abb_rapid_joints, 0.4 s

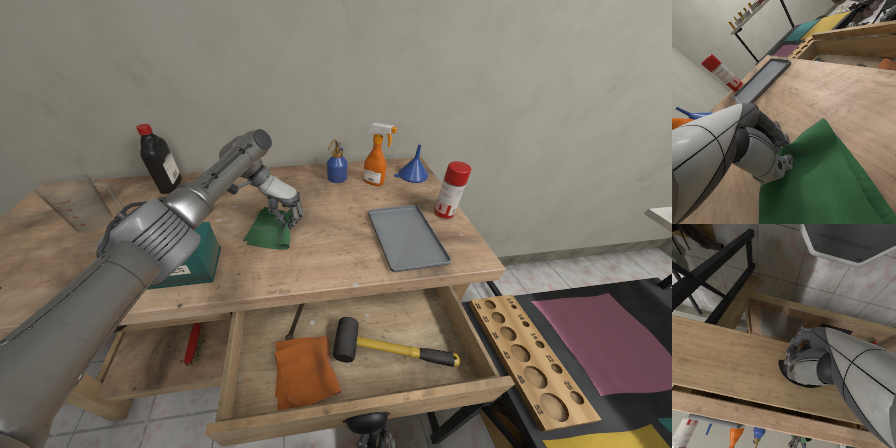R joints -5 30 -94 109 -70 -99 -58, 256 -139 73, 91 -36 19, 27 17 -95, 0, tips 28 90 107, 25 101 115, 5 91 120, -14 85 114. L joints 73 15 -40 36 88 -85 -78, 761 52 189, 1 3 -100, 24 97 3, 1, tips 18 -46 132, 25 -63 135, 6 -62 134, -11 -47 61. Torso joints 751. Base. Head -8 42. Camera 141 -12 735, 73 -10 -67, -14 -99 0
T_ROB_R: MoveAbsJ [-4.7,29.5,-94.2,109.2,-69.9,-99.2,-58.5], vmax, fine, tool0;
T_ROB_R: g_MoveTo 0.0;
T_ROB_R: Set_thumb [27.5,90.3,107.4];
T_ROB_R: Set_index [25.5,100.6,115.5];
T_ROB_R: Set_middle [5.1,91.1,119.6];
T_ROB_R: Set_ring [-14.1,85.2,113.9];
T_ROB_L: MoveAbsJ [72.6,15.0,-40.3,36.3,88.3,-85.3,-77.5], vmax, fine, tool0;
T_ROB_L: g_MoveTo 0.7;
T_ROB_L: Set_thumb [18.0,-45.5,131.5];
T_ROB_L: Set_index [24.6,-63.0,134.5];
T_ROB_L: Set_middle [6.5,-61.9,133.6];
T_ROB_L: Set_ring [-11.0,-46.6,60.5];
Set_torso [750.7];
Set_base [0.0,0.0,0.0];
Set_head [-7.9,42.0];

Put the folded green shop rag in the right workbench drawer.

T_ROB_R: MoveAbsJ [-4.9,30.4,-95.1,110.4,-69.8,-98.5,-58.6], vmax, fine, tool0;
T_ROB_R: Set_thumb [28.5,95.3,104.4];
T_ROB_R: Set_index [24.6,95.6,115.5];
T_ROB_R: Set_middle [5.3,89.8,118.2];
T_ROB_R: Set_ring [-12.5,74.1,109.0];
T_ROB_L: MoveAbsJ [71.5,19.4,-38.6,46.8,88.8,-88.2,-70.3], vmax, fine, tool0;
T_ROB_L: g_MoveTo 0.0;
T_ROB_L: Set_thumb [18.0,-54.5,128.5];
T_ROB_L: Set_index [23.7,-57.1,132.5];
T_ROB_L: Set_middle [5.9,-57.9,131.5];
T_ROB_L: Set_ring [-11.0,-46.7,60.5];
Set_base [0.1,0.2,0.0];
